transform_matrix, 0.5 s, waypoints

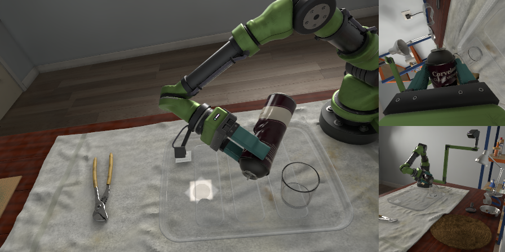R 332 226 195, -73 56 -39, 22 -34 -91, 64. Camera 397 540 615, 12 -71 -69, -98 1 -18
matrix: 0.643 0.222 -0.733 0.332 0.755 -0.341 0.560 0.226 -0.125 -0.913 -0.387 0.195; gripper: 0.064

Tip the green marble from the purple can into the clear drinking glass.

matrix: 0.759 -0.044 -0.650 0.296 0.640 -0.134 0.757 0.238 -0.120 -0.990 -0.074 0.193; gripper: 0.054
